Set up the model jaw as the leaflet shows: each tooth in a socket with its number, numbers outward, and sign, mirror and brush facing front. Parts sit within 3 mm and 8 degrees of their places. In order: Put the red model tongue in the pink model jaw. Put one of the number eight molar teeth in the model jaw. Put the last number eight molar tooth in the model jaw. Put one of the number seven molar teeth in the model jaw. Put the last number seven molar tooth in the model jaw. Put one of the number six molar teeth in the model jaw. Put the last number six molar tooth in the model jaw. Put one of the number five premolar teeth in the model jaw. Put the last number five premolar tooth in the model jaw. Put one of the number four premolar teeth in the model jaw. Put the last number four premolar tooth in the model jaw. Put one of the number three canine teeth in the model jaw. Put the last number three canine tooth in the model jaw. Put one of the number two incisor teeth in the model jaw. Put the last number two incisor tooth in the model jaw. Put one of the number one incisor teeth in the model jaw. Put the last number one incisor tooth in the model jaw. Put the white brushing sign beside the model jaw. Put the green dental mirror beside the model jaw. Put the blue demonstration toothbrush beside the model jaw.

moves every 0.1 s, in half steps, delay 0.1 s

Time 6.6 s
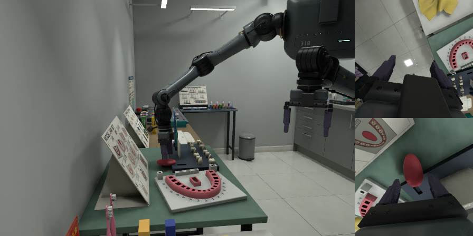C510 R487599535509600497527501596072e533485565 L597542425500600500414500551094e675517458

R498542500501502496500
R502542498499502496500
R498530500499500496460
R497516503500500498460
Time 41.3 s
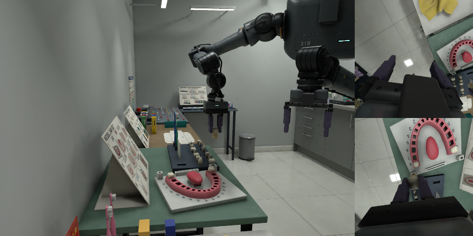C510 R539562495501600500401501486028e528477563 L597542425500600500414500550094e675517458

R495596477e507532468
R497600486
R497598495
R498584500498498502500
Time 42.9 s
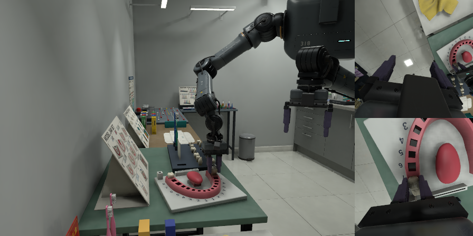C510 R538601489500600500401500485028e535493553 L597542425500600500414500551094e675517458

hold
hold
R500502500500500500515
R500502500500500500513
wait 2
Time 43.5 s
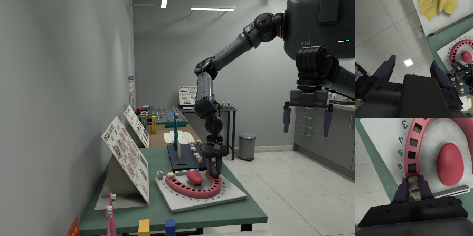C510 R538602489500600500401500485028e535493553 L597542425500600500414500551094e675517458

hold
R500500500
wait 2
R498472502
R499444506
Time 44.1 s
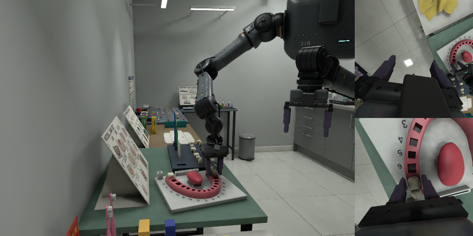C510 R539602490500600500401500485041e535492554 L597542425500600500414500551094e675517458

R493434522
R489438543
R485454567500502500500
R481476586
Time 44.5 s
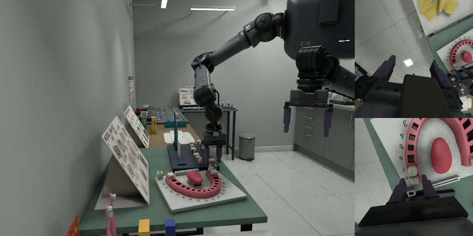C510 R537588496500600499401499485041e530481564 L597542425500600500414500551094e675517458

R481496595
R479508597500502498500
R479512597
R477514598500502500500
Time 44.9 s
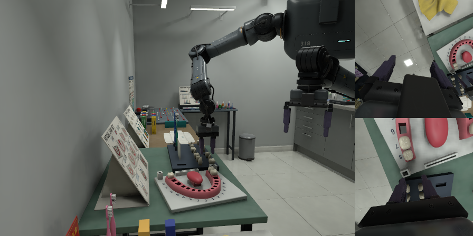C510 R532588518500600500401500487041e529467576 L597542425500600500414500551094e675517458

R477514596
R479514597
R479516595500502500500
R480518591
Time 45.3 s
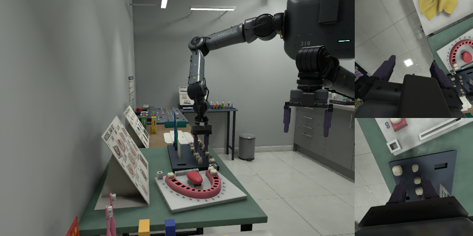C510 R527591540500600500401500488041e529457581 L597542425500600500414500551094e675517458

R483524571
R488528548
R497518521
R499506506
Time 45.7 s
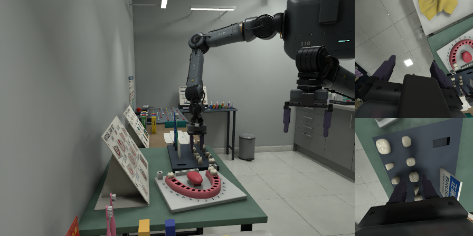C510 R524596554500600500401500488041e530457583 L597542425500600500414500551094e675517458

hold
hold
R502520500502502500500
R502540500
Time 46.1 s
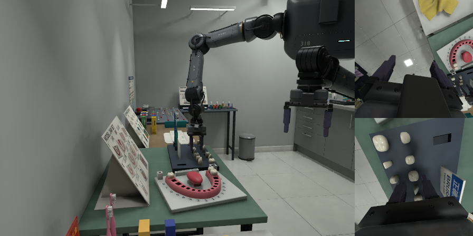C510 R524597554500600500401500489041e530459582 L597542425500600500414500551094e675517458

R502542498
R500530500500500502460
R498516502
R500506502
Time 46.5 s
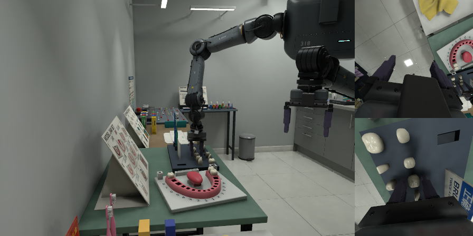C510 R524605554500600500401500489041e531465582 L597542425500600500414500551094e675517458

R500502500
hold
hold
hold
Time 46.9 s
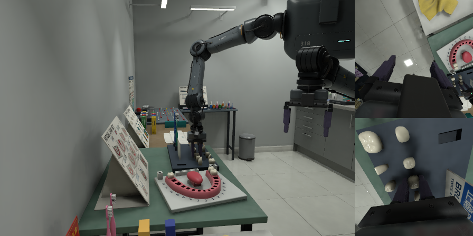C510 R524605554499600501401500489028e531466582 L597542425500600500414500551094e675517458

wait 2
R500468500
R500438498500502498500
R496436491500514498500
R494450481500528500500
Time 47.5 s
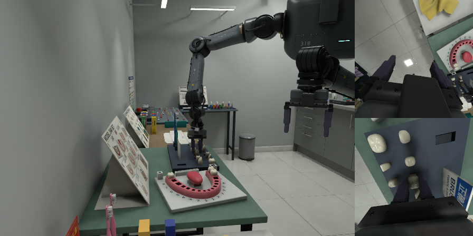C510 R524596553500600501400500491028e529456582 L597542425500600500414500551094e675517458

R492464473502534500500
R489474470502534500500
R486480466500536500500
R488484464500536500500
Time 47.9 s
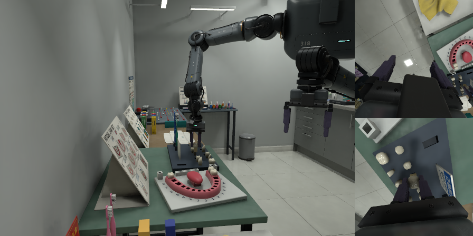C510 R522589547500600501402500517028e529453582 L597542425500600500414500551094e675517458

R487488462500536500500
R485488460500536500500
R485490462500534500500
R487492462500534500500
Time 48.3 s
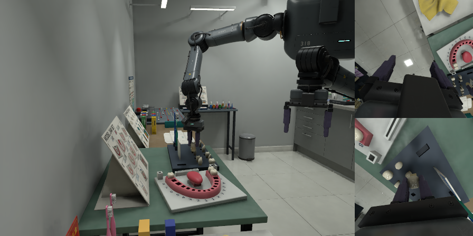C510 R519586539500600501410500544028e528456580 L597542425500600500414500551094e675517458

R487492462500536500500
R485490462500536500500
R487490462500536500500
R485492462500536500500
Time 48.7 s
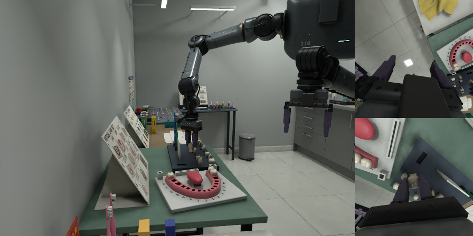C510 R516584530501600501426500567028e528460578 L597542425500600500414500551094e675517458

R487492460500534500500
R487490462500534500500
R487490462500536500500
R485492462500536500500
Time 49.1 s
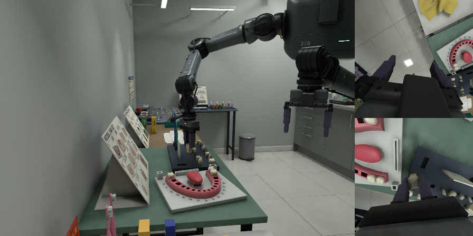C510 R513582522501600500447500585028e528465575 L597542425500600500414500551094e675517458

R485492460500536500500
R487492462500536500500
R487490462500534500500
R485490462502534500500
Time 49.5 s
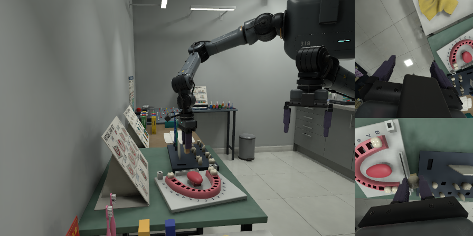C510 R510580513501600500473501596028e528470571 L597542425500600500414500551094e675517458

R485492462500536500500
R487492462500536500500
R488492464500534500500
R487490460500534500500
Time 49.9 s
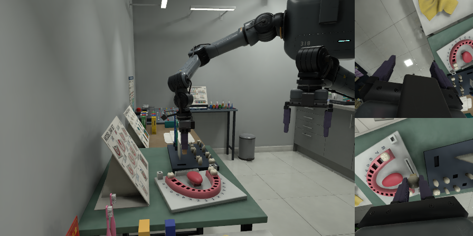C510 R507578504501600500501500600028e528475565 L597542425500600500414500551094e675517458

R485490460500536500500
R485492462500536500500
R485492462500536502500
R487492460500536502500
